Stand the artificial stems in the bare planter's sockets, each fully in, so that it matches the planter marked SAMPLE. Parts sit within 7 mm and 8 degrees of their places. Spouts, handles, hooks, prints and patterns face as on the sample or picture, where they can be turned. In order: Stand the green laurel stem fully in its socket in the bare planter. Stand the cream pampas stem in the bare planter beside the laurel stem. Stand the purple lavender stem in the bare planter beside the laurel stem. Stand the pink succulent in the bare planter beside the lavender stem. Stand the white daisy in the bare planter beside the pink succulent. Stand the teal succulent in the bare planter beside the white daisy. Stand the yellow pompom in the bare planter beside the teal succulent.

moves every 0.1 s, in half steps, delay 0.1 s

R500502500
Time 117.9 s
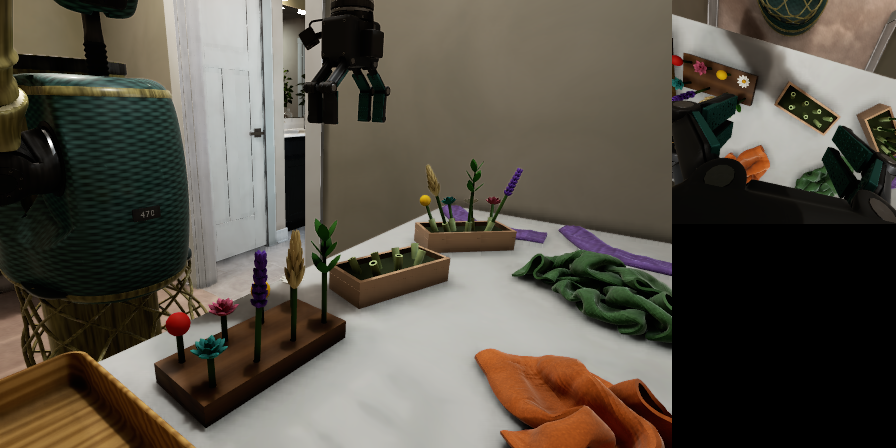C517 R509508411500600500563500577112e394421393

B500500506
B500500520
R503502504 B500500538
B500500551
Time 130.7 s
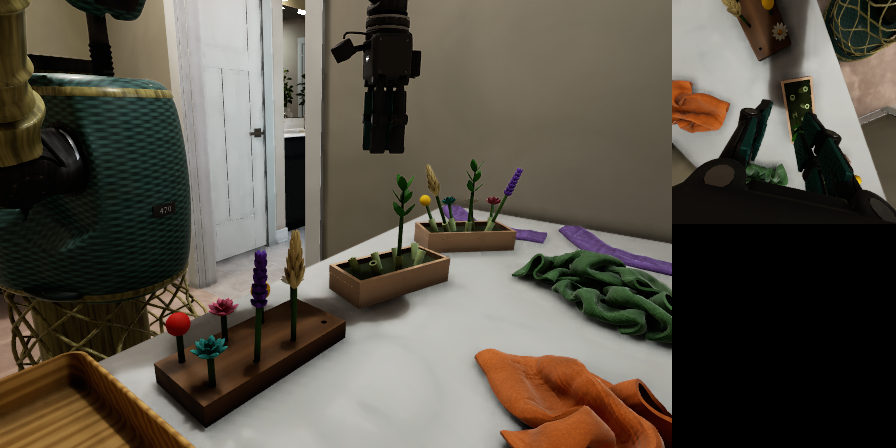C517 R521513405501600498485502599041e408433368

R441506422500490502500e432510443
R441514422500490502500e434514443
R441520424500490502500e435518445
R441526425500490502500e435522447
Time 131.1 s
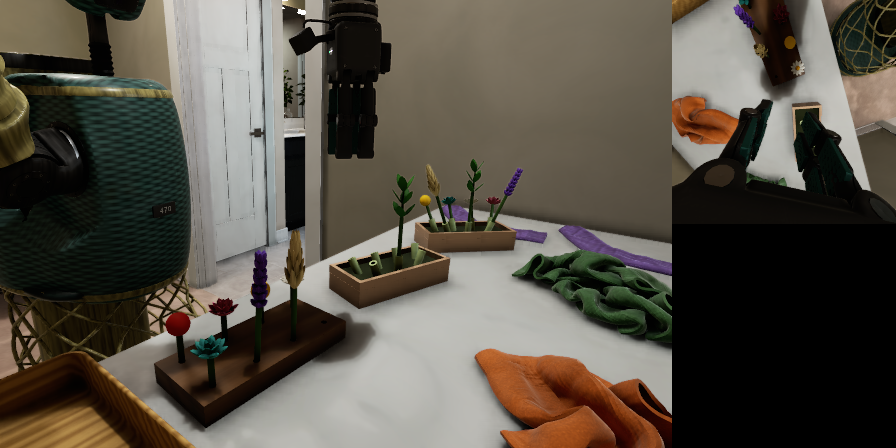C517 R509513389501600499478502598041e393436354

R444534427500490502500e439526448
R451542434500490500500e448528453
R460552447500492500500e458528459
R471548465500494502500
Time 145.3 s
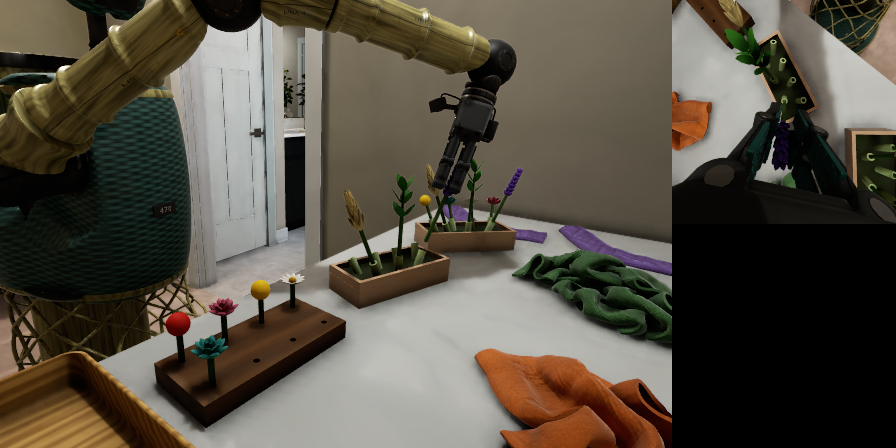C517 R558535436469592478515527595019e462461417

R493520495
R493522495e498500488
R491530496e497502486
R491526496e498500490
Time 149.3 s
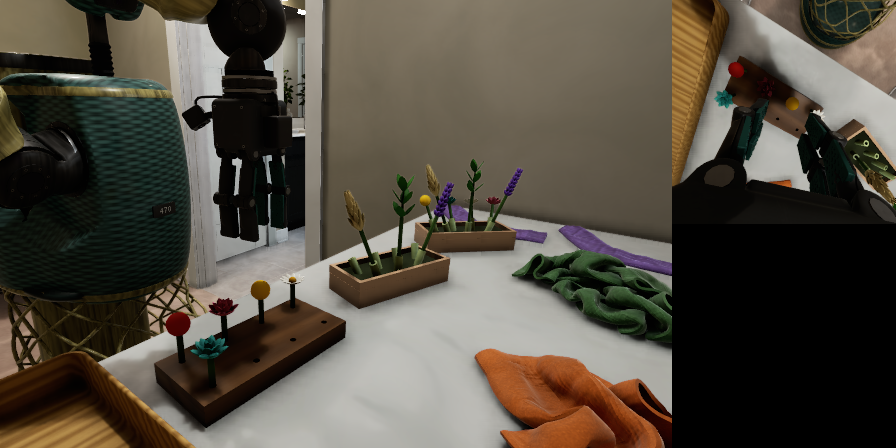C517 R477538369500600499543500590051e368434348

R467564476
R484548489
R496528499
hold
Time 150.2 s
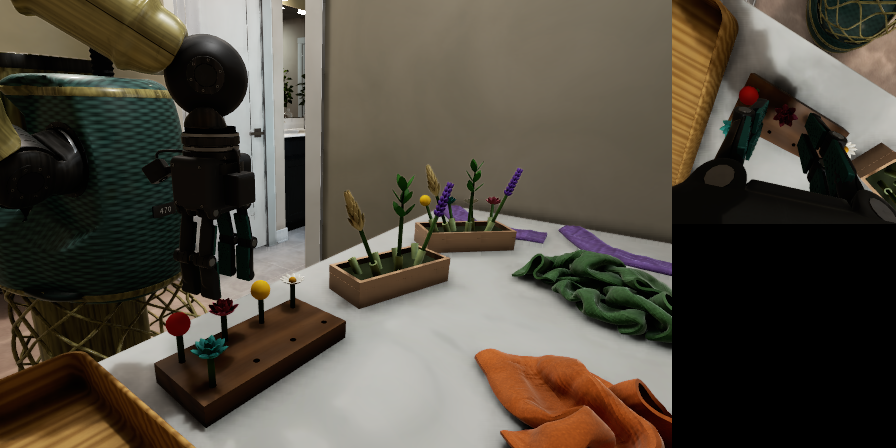C517 R469552363500600499543501590051e365438343

R500536502502500500500
R502548502e518514487
R500548500e518514488
R500534500e513508495
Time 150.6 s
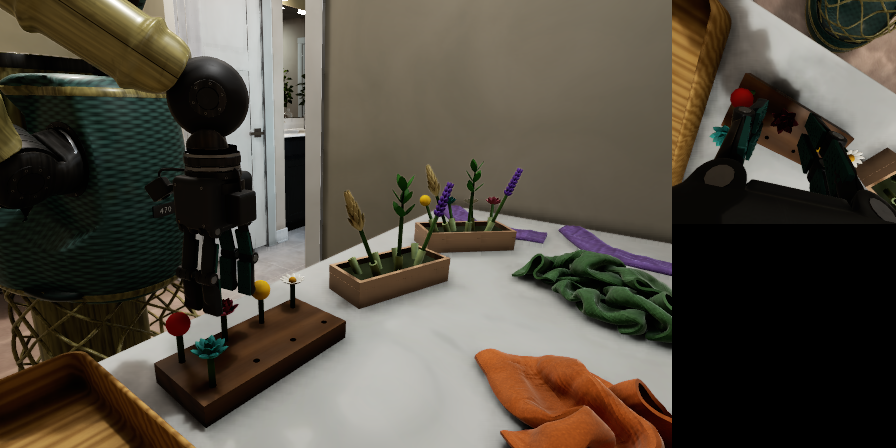C517 R469559363500600500543500590051e368440342

R500518502e506502499
R500508502
hold
hold
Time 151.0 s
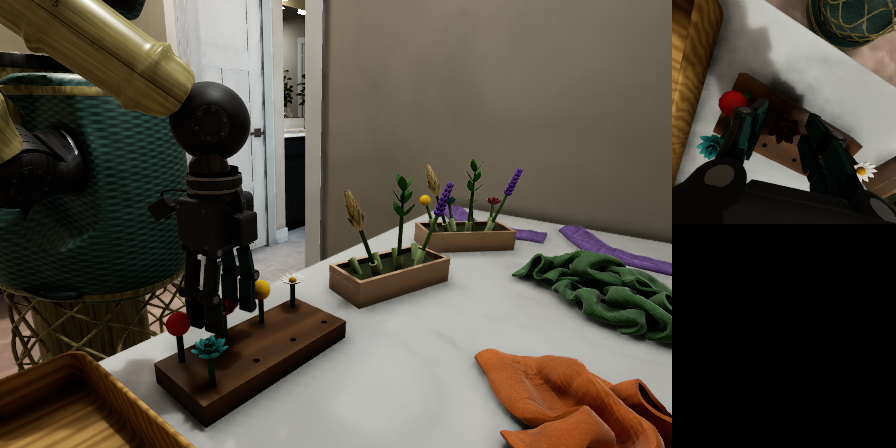C517 R469564363500600500543500590051e371441341

R500502502500500500482
R500502502
hold
hold
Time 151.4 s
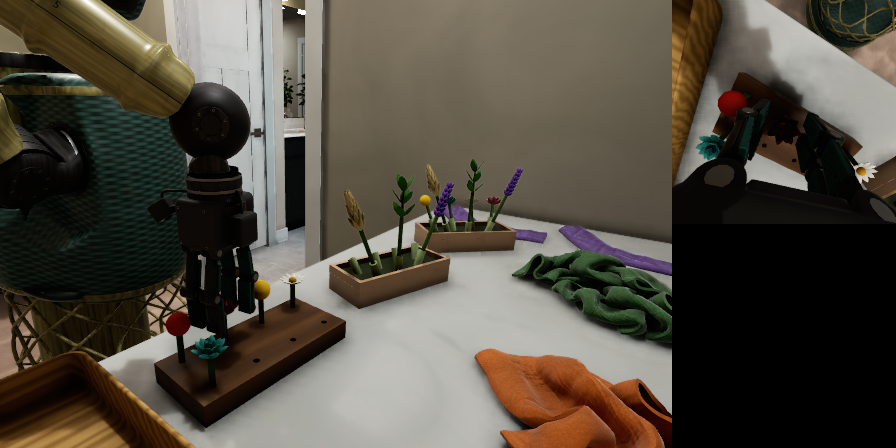C517 R469564363500600500543500590037e371441341

hold
hold
R500488500
R500472500
R500456502
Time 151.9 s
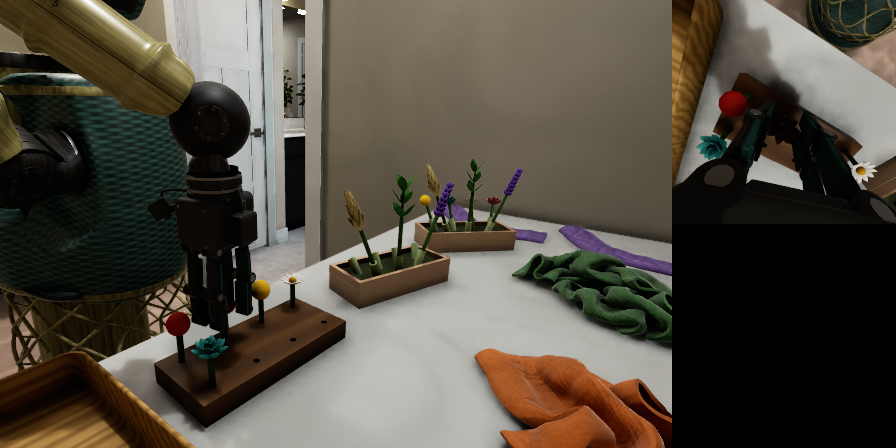C517 R469563363500600500543500590035e370441341

R501442508e472486511
R507430527496500501500e478472526
R513424550492500499500e495458548
R524434573490500500500e516450564
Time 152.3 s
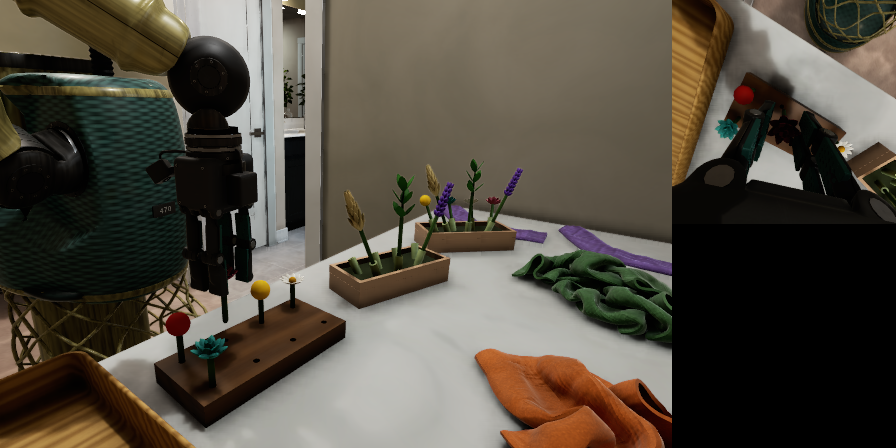C517 R469550366500600499543501590035e366437345

R534446585488500500500e538448572
R542462586488500500500e553452576
R549472589490500500500e559458578
R553480590490500500500e564466580
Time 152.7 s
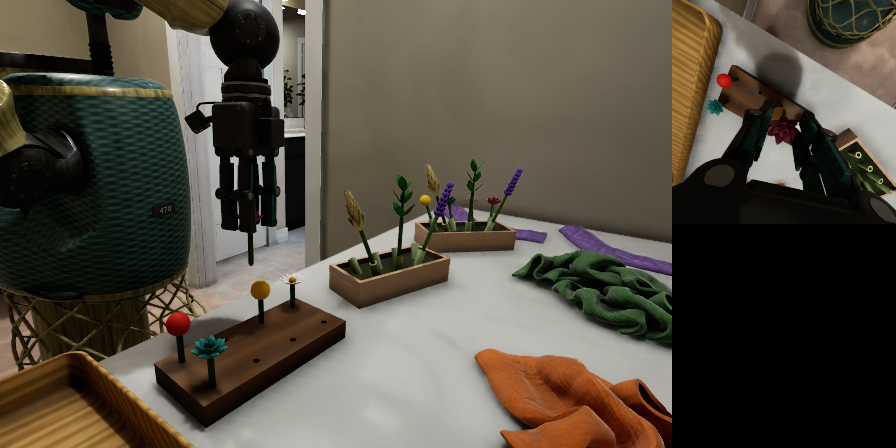C517 R476537383500599490543509590035e373426360

R557484589490500500500e568472581
R561488588490500500500e570478583
R565490586490500500500e570482583
R566496583489500498500e572490580
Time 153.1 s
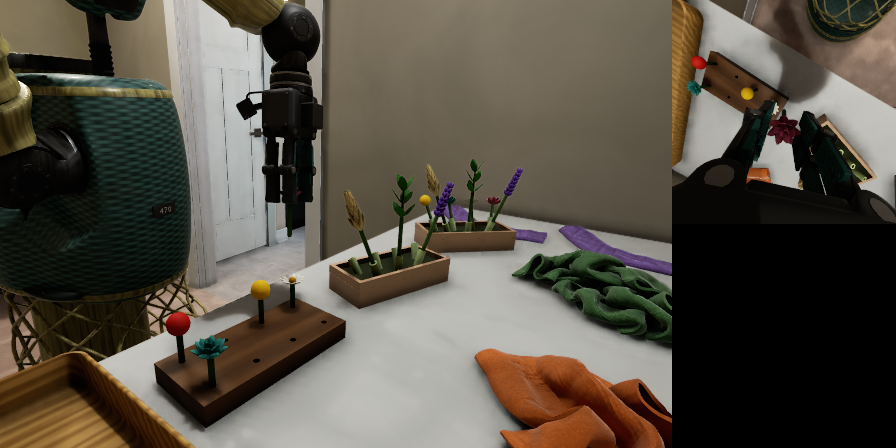C517 R488533403500598481543517589035e389419379

R568500581491500498500
R572502578492500499500
R575504576490500500500e573508584
R577508573489500498500e572516580
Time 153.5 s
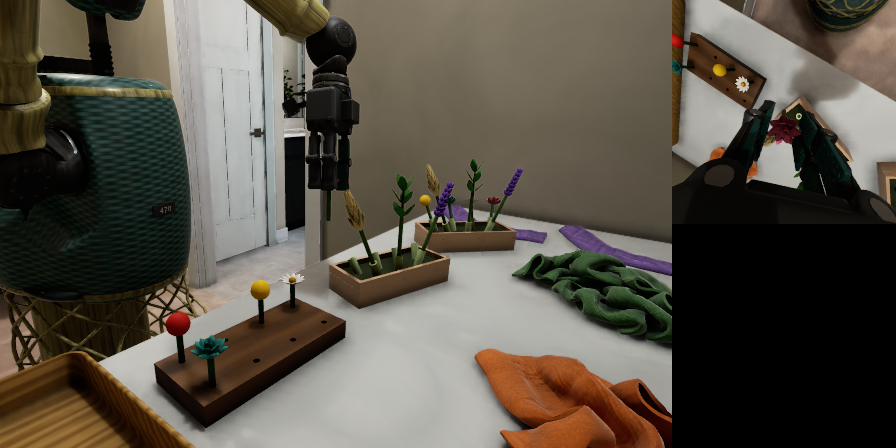C517 R504532421500596474543524587035e406418398

R576512571489500498500e570522579
R580516570489500498500e572528580
R583518566487500498500e572534580
R584526560487500498500e574542578
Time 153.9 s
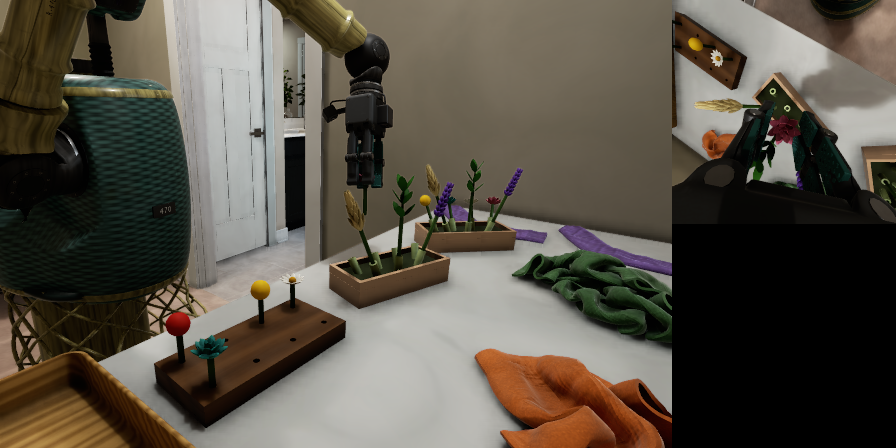C517 R521534438500594466544531584035e423424417

R584532556487500498500e578554557
R577540543487500498500e583568511
R568546526487500498500e575568498
R544542506489500498500e549548503
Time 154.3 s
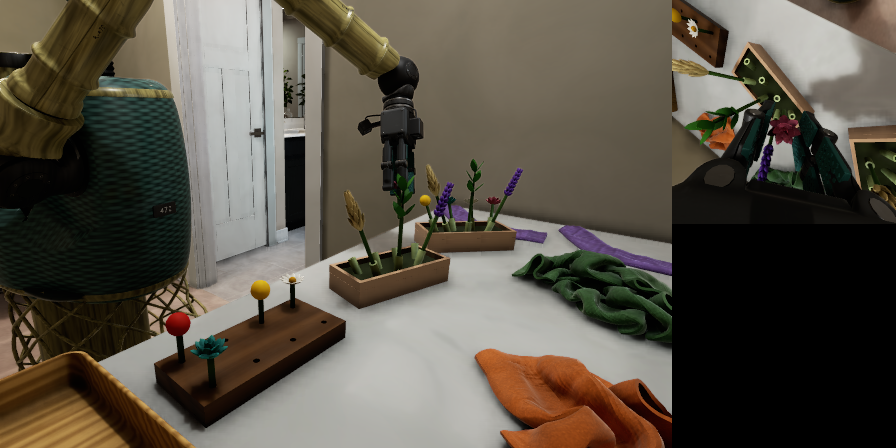C517 R537539450500591458544538581035e441436428

R520530498493498497500e523526494
R505516495e508510488
R501506494500500498500e501500492
hold
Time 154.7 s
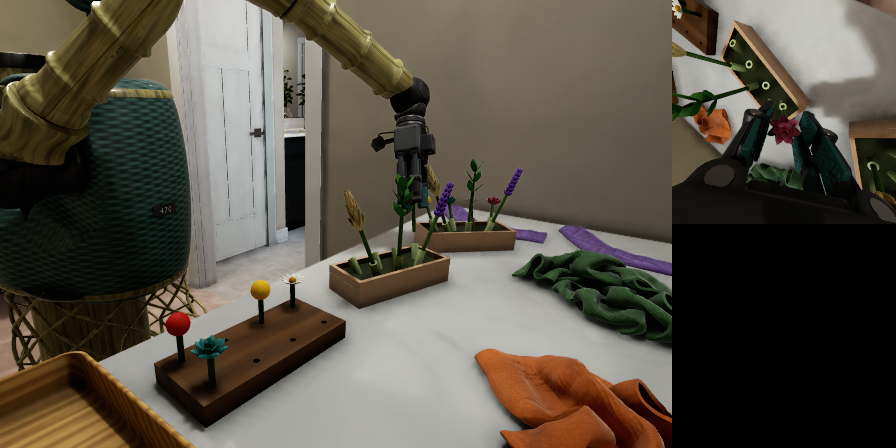C517 R545547452501588452544542579035e449445428

hold
hold
hold
R500502498
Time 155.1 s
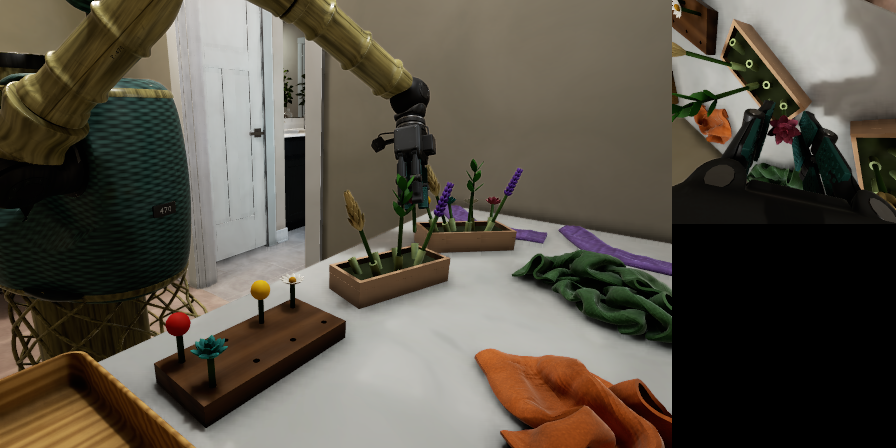C517 R545547451502588452545542579035e449444427

R498502498
hold
hold
hold
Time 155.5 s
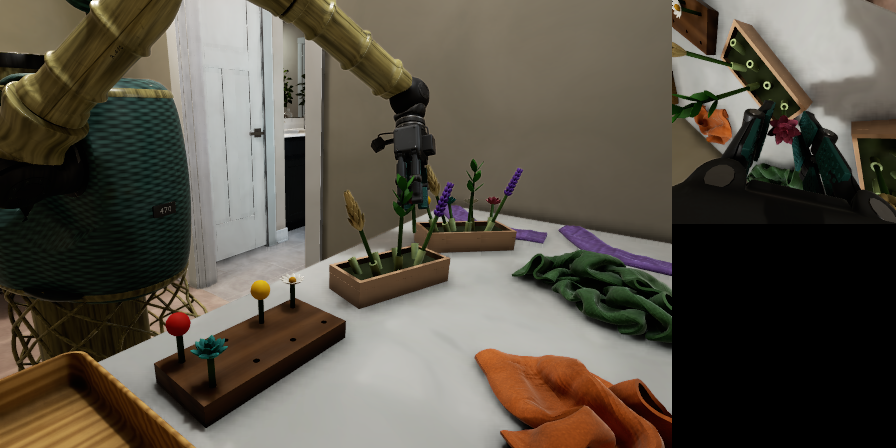C517 R545547451502588452545542579035e449444427

R499510496
R500518490
R500522488502500502500
R500522490
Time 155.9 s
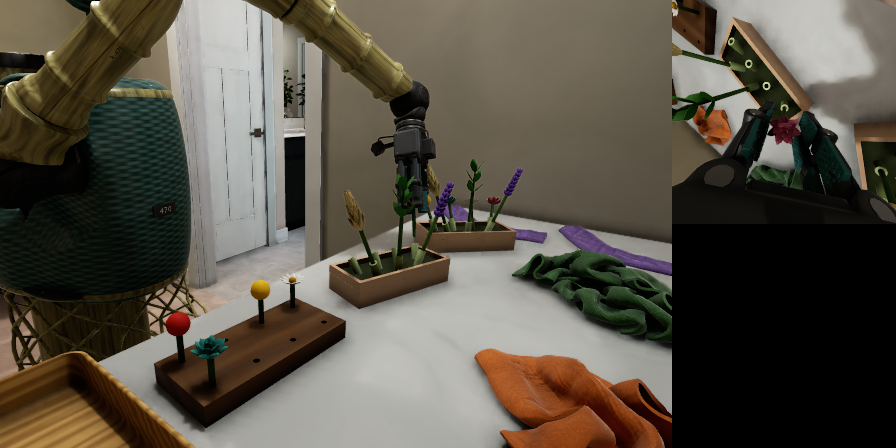C517 R545550450502588452544542579035e449445427

R500520490
R501518492
R500522490
R500526488
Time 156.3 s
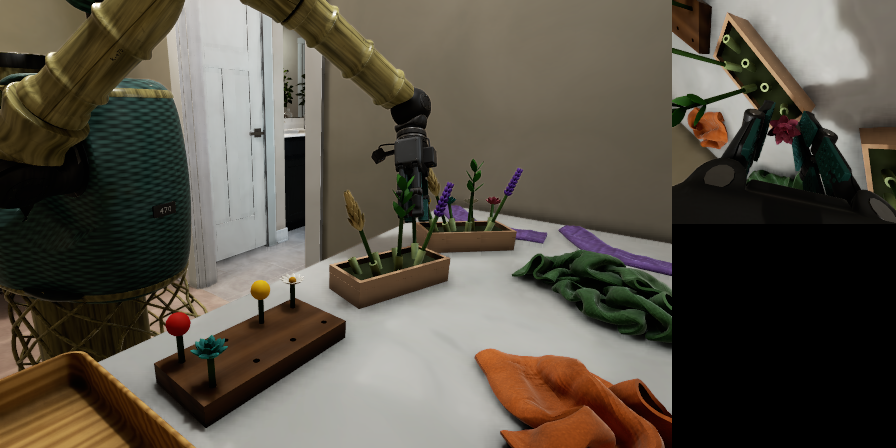C517 R545554447501588453544542579035e451446425

R500522488e504504489
R499516492e502502489
R499508496
hold
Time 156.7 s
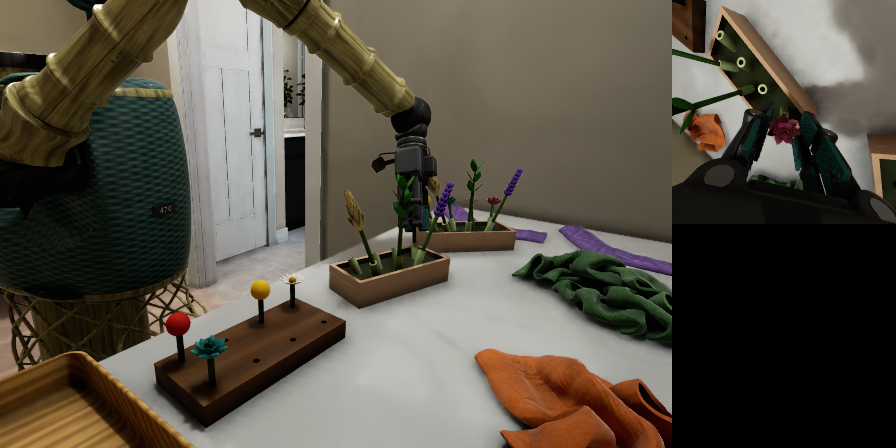C517 R545557445501588453544542579035e452448424

hold
R500504500500500500509
hold
hold
hold
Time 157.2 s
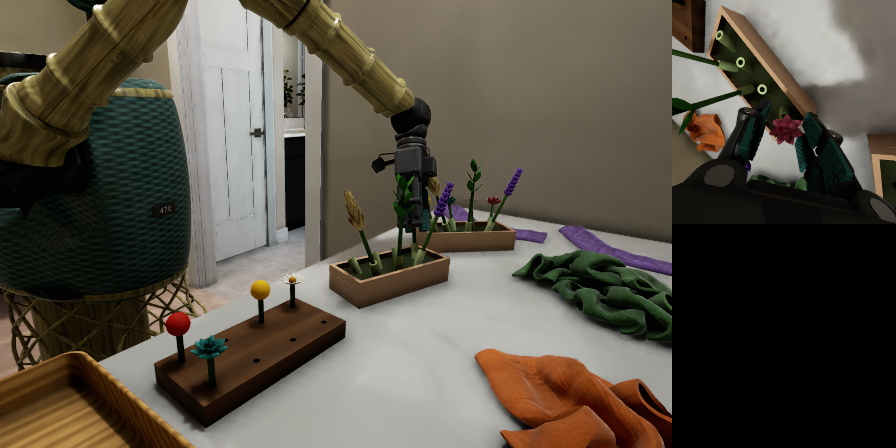C517 R545558445501588453544542579044e452448424

R499494504
R500482510
R497468517
R492456522502500500500
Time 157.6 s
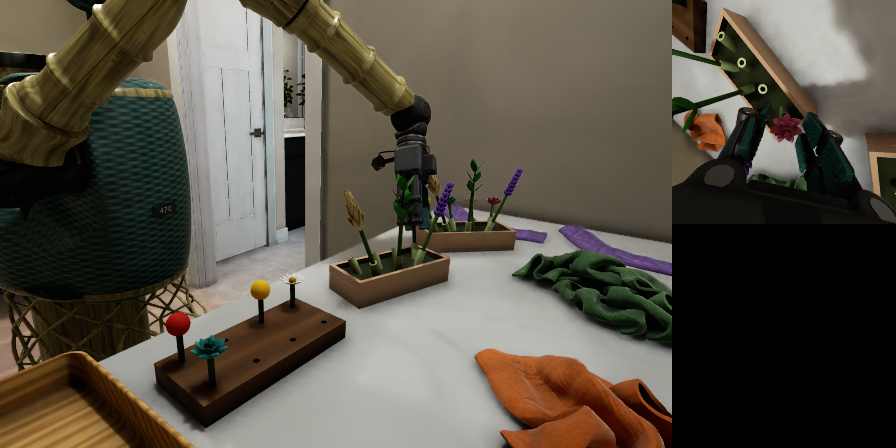C517 R545557446501588453544542579044e451447424

R474452515506500499500e468468482
R447454500512500500500
R425462479514500501504
R412470464516500501500e424448419
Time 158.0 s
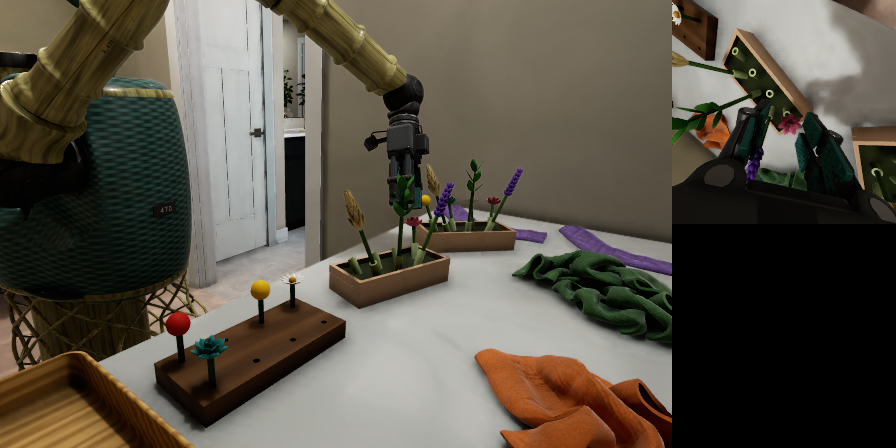C517 R539546449502590457544538581044e444440421

R408482452516500501500e421456405
R409490440516500501500e419464401
R414494433517500503500e420474399
R417498428517500503500e420484397
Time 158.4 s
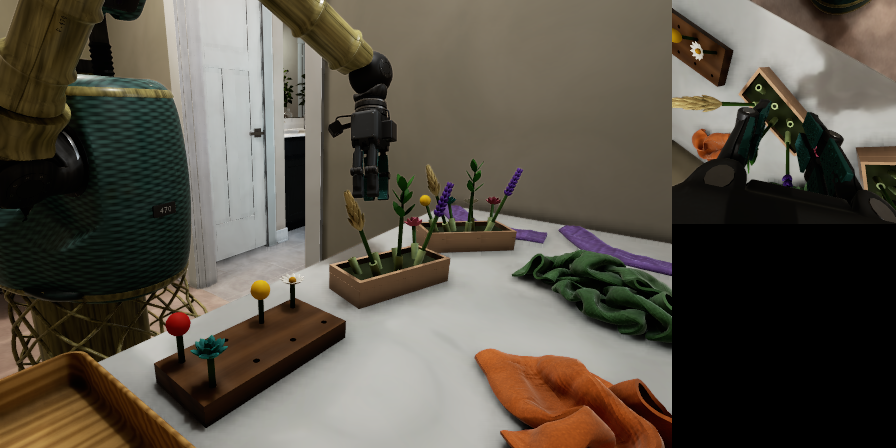C517 R519540438502595468544528585049e428430402

R422504421514502501500e420494397
R427510416514502501500e422504397
R435512412515500503500e422512397
R443516411515500503500e424522398
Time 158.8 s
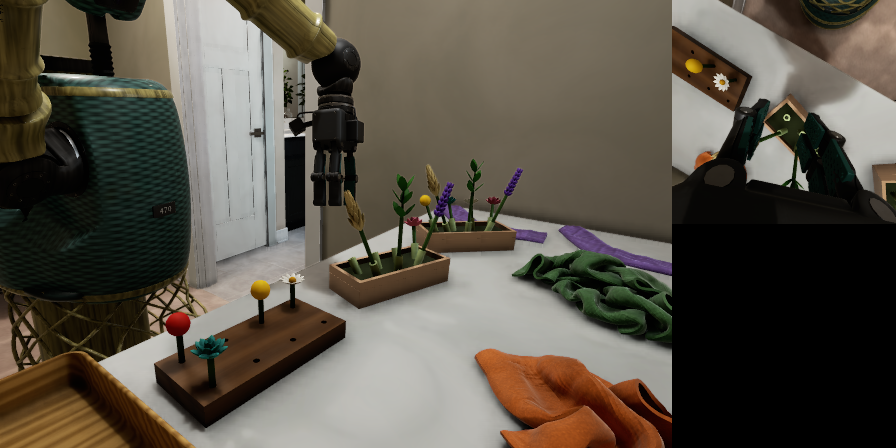C517 R502541421502598479544518588048e410428379

R450524408514500501500e428530399
R458530404516500501500e431538403
R469536410514500501500e443544413
R481544420513500502500e459550424
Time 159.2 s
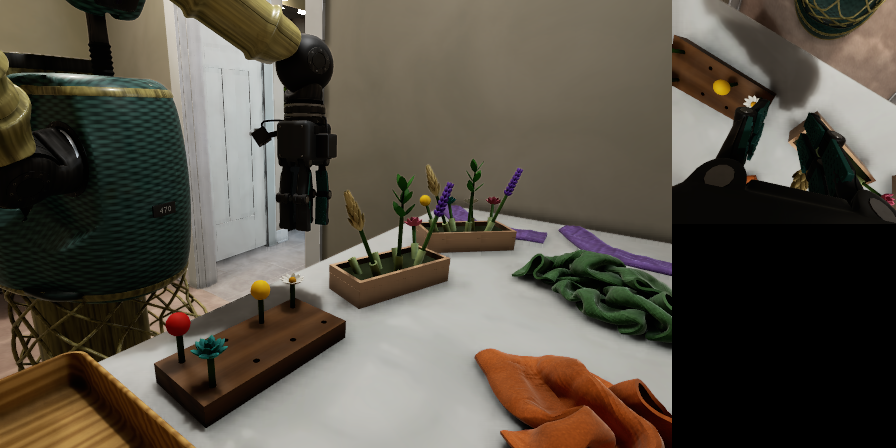C517 R492544403501599490543509590048e395435356

R491546441510500500500
R496540466506500501500
R498524490
R500510500
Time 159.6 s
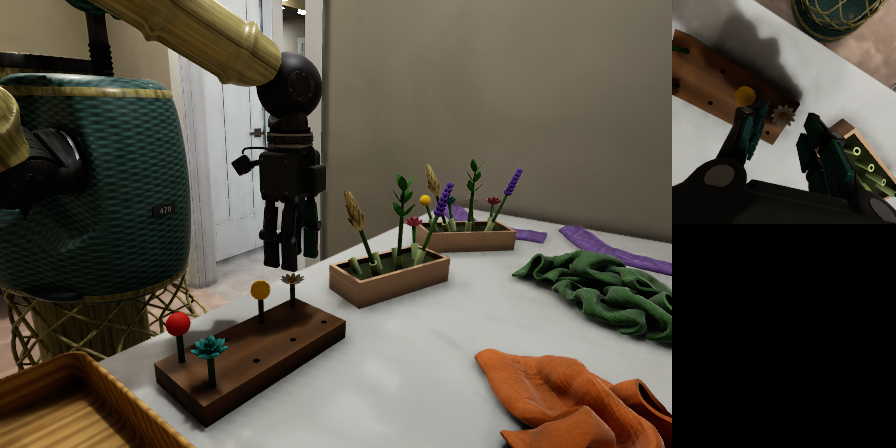C517 R489554387500600500543500590048e390445343

hold
R500502500
hold
hold
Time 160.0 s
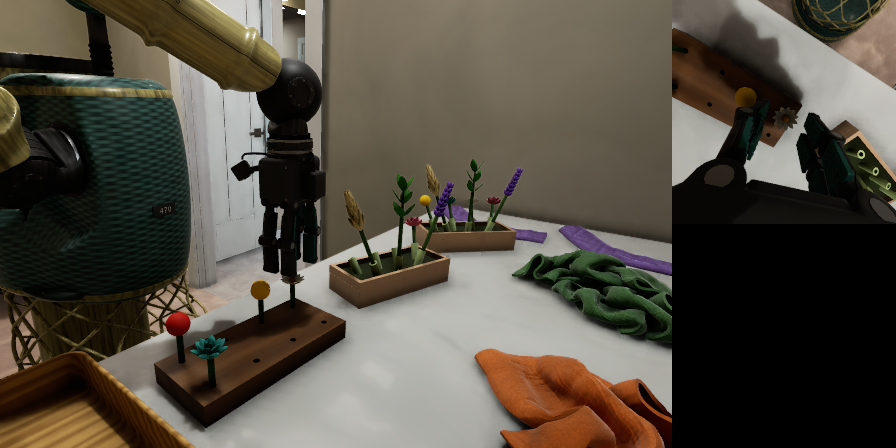C517 R489555387500600500543500590048e390445343

hold
R501500504
hold
hold
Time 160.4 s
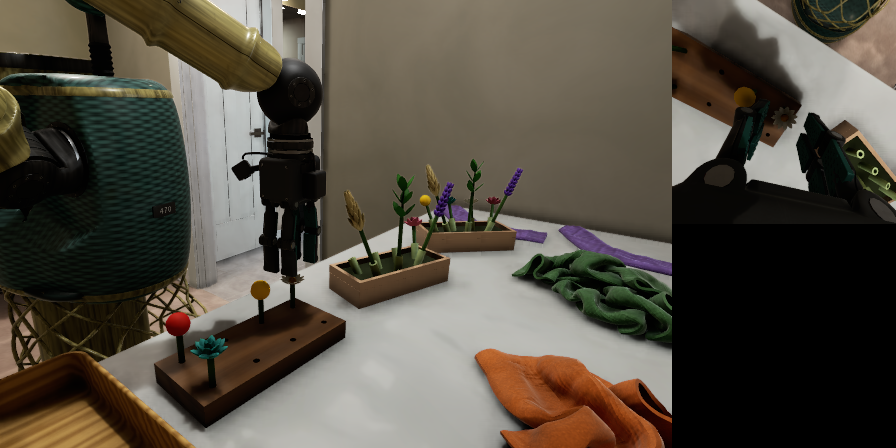C517 R489555387500600500543500590048e390445343

hold
R500514500
R500526500
R502538500
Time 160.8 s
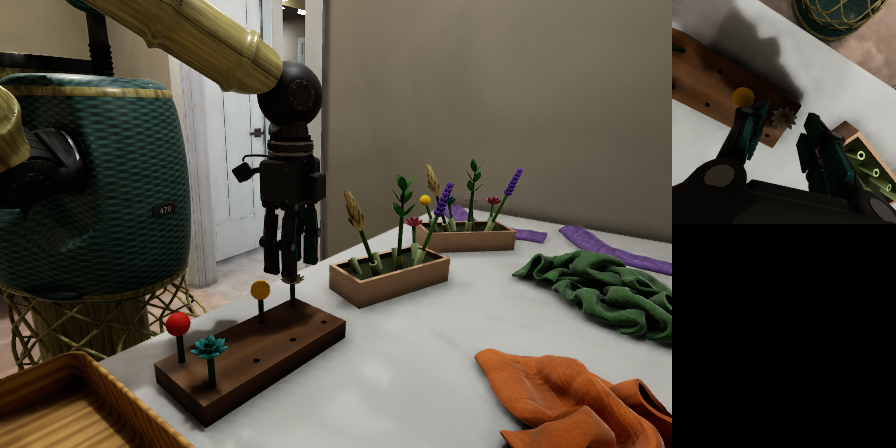C517 R489556387500600500543500590048e391445344

R502542500e515514493
R500536500
R498526500
R500512502
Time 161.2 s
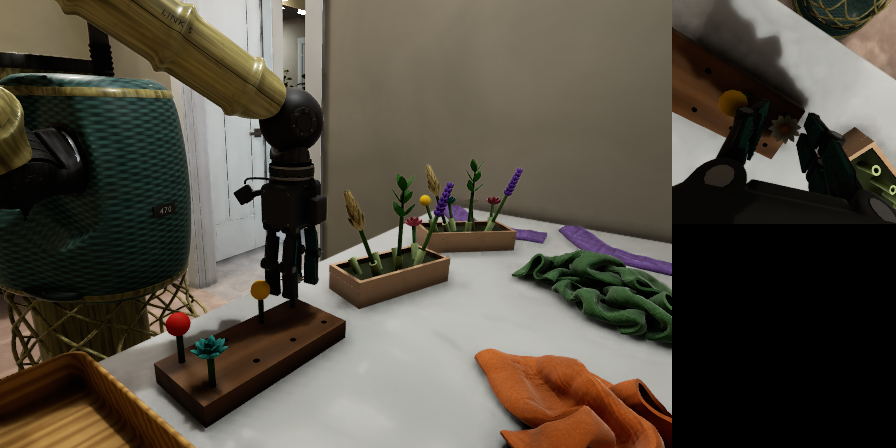C517 R489564387500600500543500590048e394447343

hold
R500502500
R498502498500500500483
R500500500
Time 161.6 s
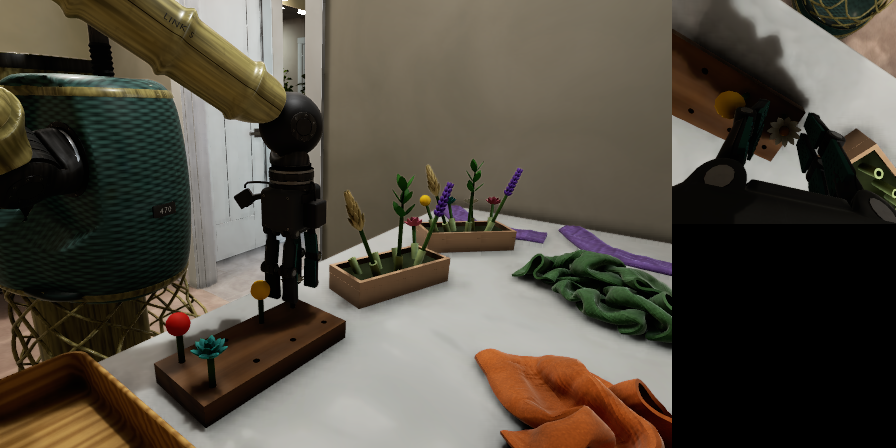C517 R489565387500600500543500590048e395448343

hold
hold
hold
hold
R500490500
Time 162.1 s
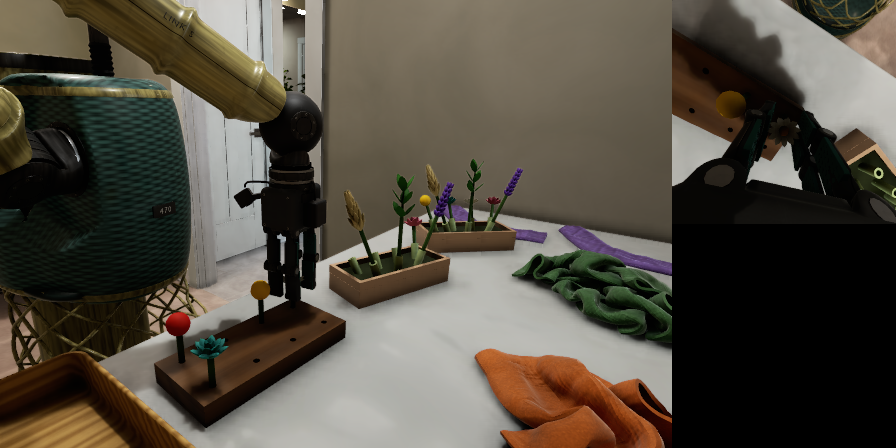C517 R489565387500600500543500590033e395448343

R500476502
R499460504
R500448510e476484504
R504440532e485478515
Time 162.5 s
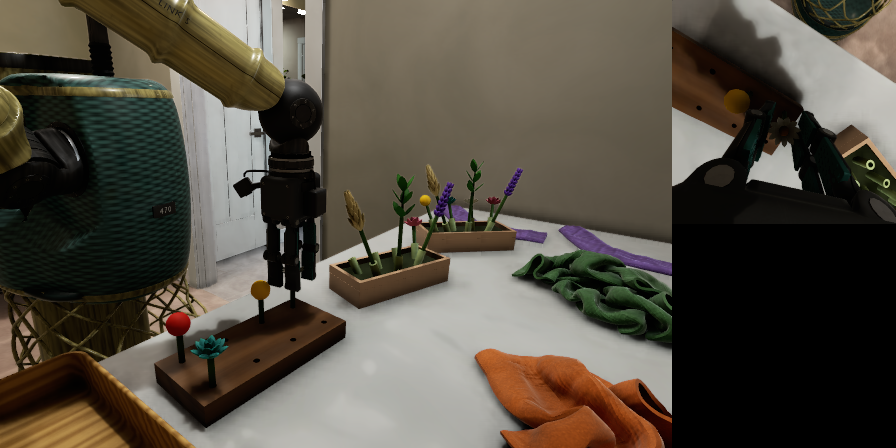C517 R489560387500600500543500590033e393445344

R509438557498502500500e498466535
R518446576493508497500
R530456584491514496500
R540464586489518494500e544446592
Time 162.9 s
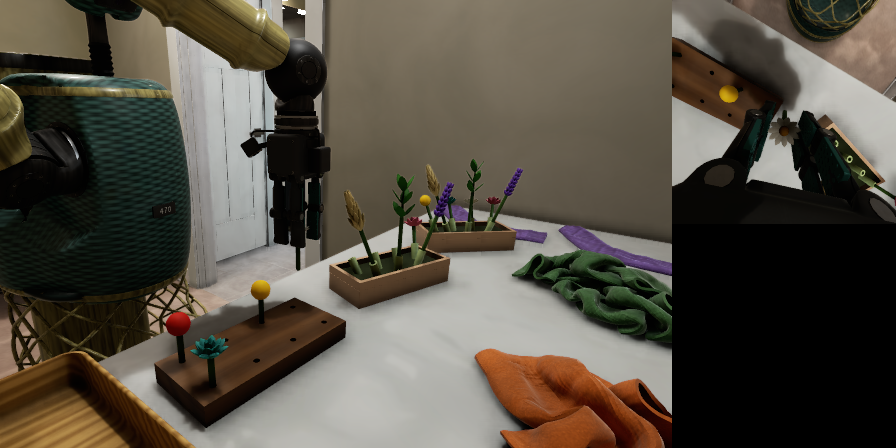C517 R491546398501600497546502589033e393438351

R548472585486520492500e551452598
R554478583486520492500e554458606
R562484582486520490500e555466612
R567492577486522488500e556474616
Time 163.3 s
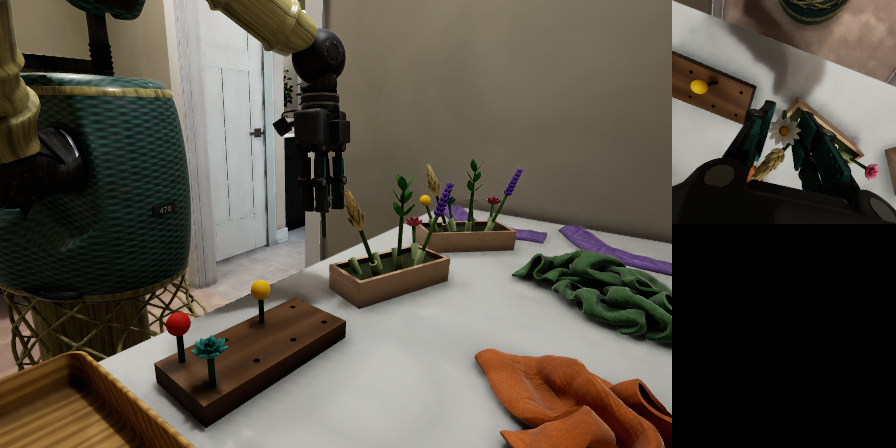C517 R501539417505599487559508581033e404428374

R570498572486522488500e558482617
R576508567485522486500e561490621
R578518561485524485500e561500621
R572530548485522485500e555510612
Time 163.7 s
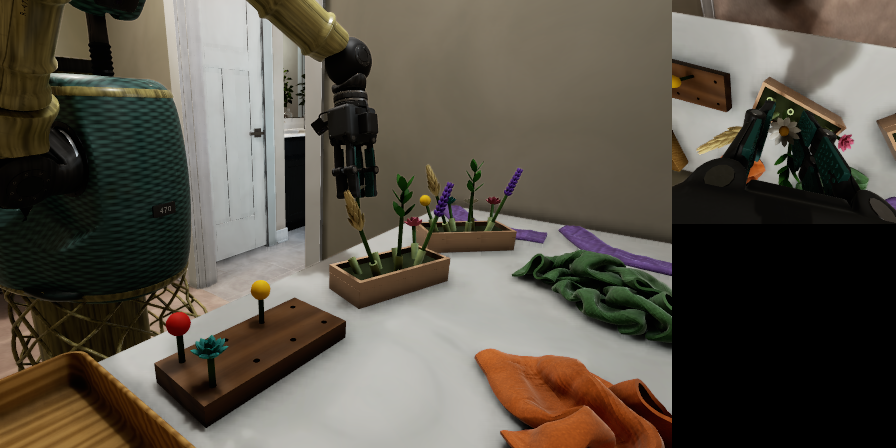C517 R516539433510596474572511568033e418424401

R563538533487520484500e549516599
R541536515490514488500e533512567
R520528500494508491500
R507514495497504494500
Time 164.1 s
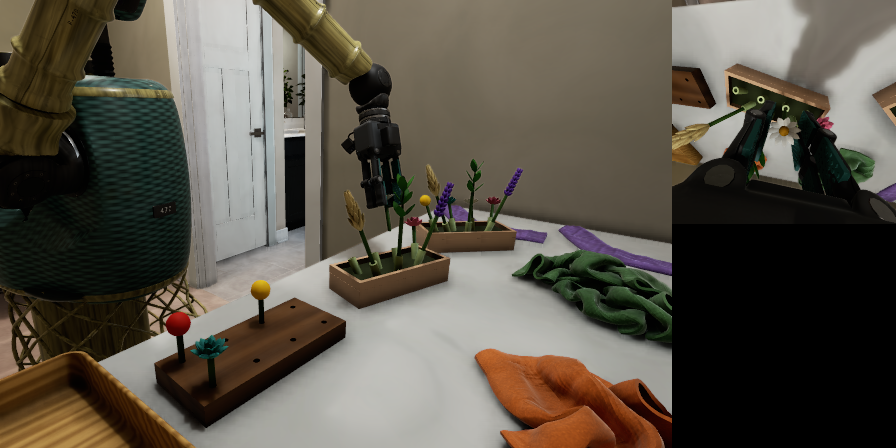C517 R530546442514592463583509555033e429427422

hold
hold
hold
hold
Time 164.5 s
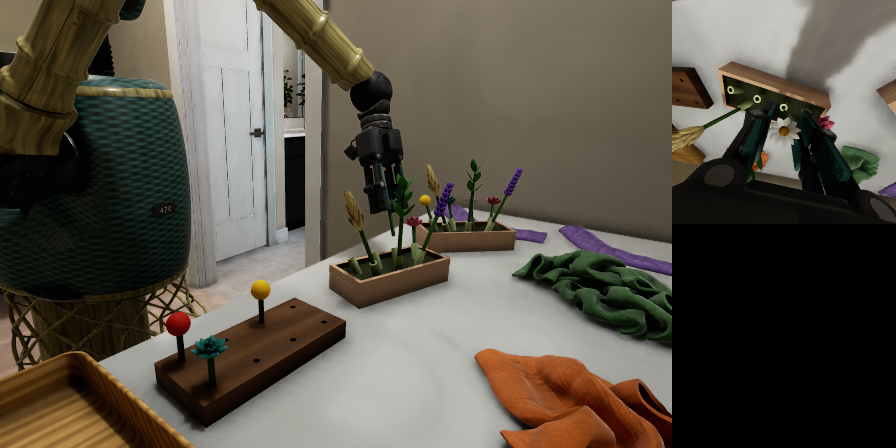C517 R531547441516591461584508554033e430428424

R500502498
R499502496
hold
hold
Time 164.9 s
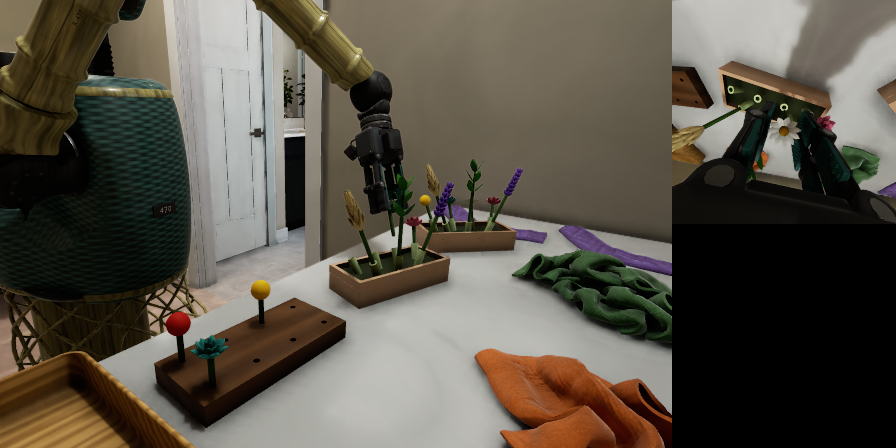C517 R531547441516591461584508554033e430428424

hold
R502512498
R503520495
R503524493500502502500
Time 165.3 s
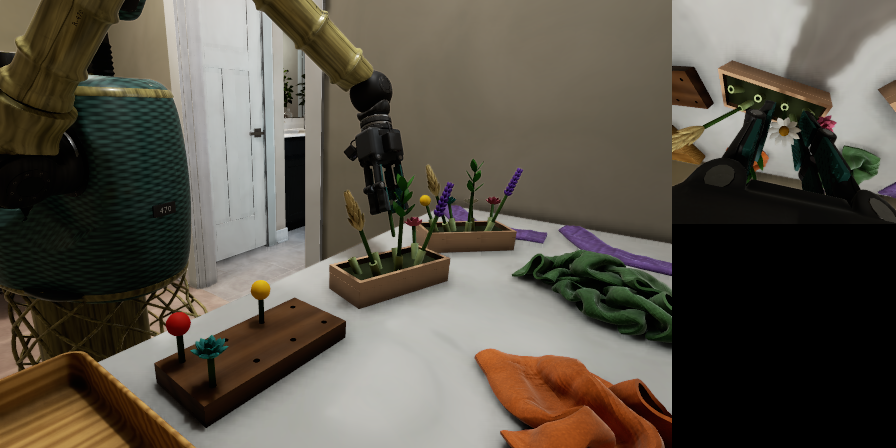C517 R531548440516591462584508554033e431428424

R503522493
R503520493
R501518494
R502522491e507506495
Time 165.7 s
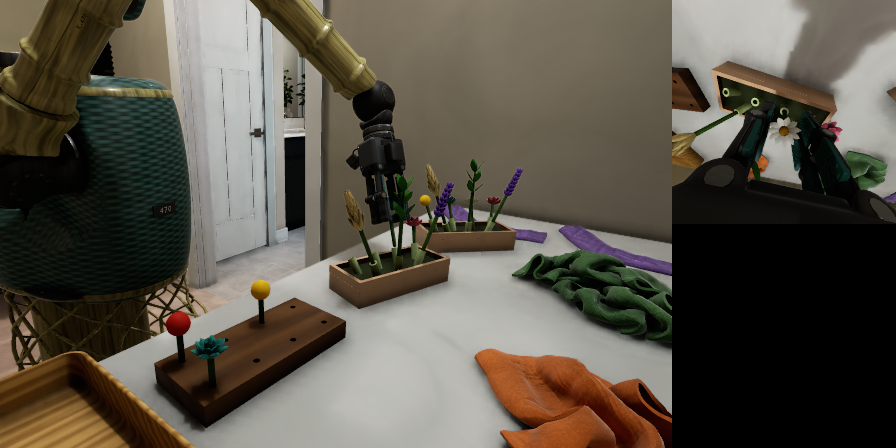C517 R531553439515591462584509553033e433430424

R504526491e509508494
R504524491e507508497
R501518494e504504497
R500510498e500500498
